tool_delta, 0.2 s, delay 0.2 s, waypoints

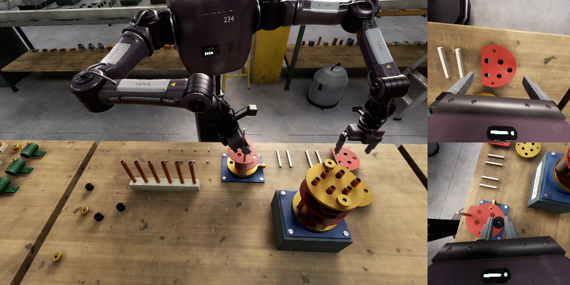R 87 538 455, 48 87 12, 25 0 -97, 24. L 539 666 533, 0 100 -7, 100 0 -5, 110. Base. Camera 736, -3 75 67, 100 4 0

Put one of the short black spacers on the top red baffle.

R480500535500501501476 L500499500499499501500 B500500500
